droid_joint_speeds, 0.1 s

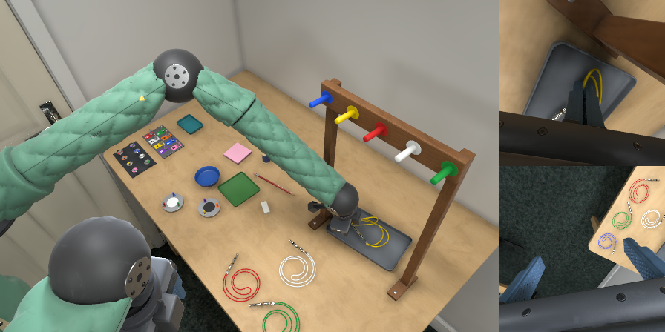R joints 121 29 -89 104 -60 98 -102, 642 9 508, 0 0 -100, 0 100 0, 110. L joints -65 146 21 79 108 -45 14, 920 521 20, 15 25 -96, 27 92 29, 2. Torso joints 635. Camera 838 -121 1024, -19 63 -75, 98 17 -11

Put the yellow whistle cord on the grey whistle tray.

[0.00, 0.00, 0.00, 0.00, 0.00, 0.00, 0.00, 0.00, 0.01, -0.02, 0.05, 0.08, -0.11, -0.03, 0.11, 1.00, -0.002]
